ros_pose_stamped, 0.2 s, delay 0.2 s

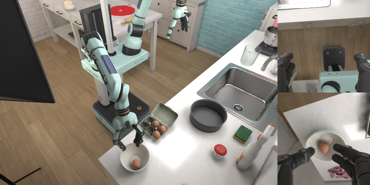R 791 -512 124, 34 -15 -93, 31 95 -4, 45, tips 0 -35 176, 15 33 178, -15 33 178. L 500 200 348, 0 0 -100, 0 -100 0, 152, tips 0 92 177, 15 -91 178, -15 -91 178. Camera 1153 -780 911, -52 49 -70, 70 72 -2
right_pose: {position: {x: 0.7912, y: -0.5123, z: 0.1241}, orientation: {x: 0.153, y: 0.970, z: -0.048, w: 0.182}}
right_gripper: {position: 0.0454}
right_thumb: {thumb_x: 0.0000, thumb_y: -0.0348, thumb_z: 0.1765}
right_index: {index_x: 0.0152, index_y: 0.0331, index_z: 0.1780}
right_middle: {middle_x: -0.0152, middle_y: 0.0331, middle_z: 0.1780}
left_pose: {position: {x: 0.5003, y: 0.2000, z: 0.3480}, orientation: {x: -1.000, y: 0.000, z: -0.001, w: 0.000}}
left_gripper: {position: 0.1523}
left_thumb: {thumb_x: 0.0000, thumb_y: 0.0920, thumb_z: 0.1766}
left_index: {index_x: 0.0152, index_y: -0.0906, index_z: 0.1780}
left_middle: {middle_x: -0.0152, middle_y: -0.0906, middle_z: 0.1780}

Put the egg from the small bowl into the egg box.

right_pose: {position: {x: 0.8065, y: -0.5148, z: 0.1200}, orientation: {x: 0.157, y: 0.967, z: -0.050, w: 0.194}}
right_gripper: {position: 0.0458}
right_thumb: {thumb_x: 0.0000, thumb_y: -0.0347, thumb_z: 0.1765}
right_index: {index_x: 0.0152, index_y: 0.0335, index_z: 0.1781}
right_middle: {middle_x: -0.0152, middle_y: 0.0335, middle_z: 0.1781}
left_pose: {position: {x: 0.5000, y: 0.1999, z: 0.3481}, orientation: {x: -1.000, y: 0.000, z: 0.000, w: 0.000}}
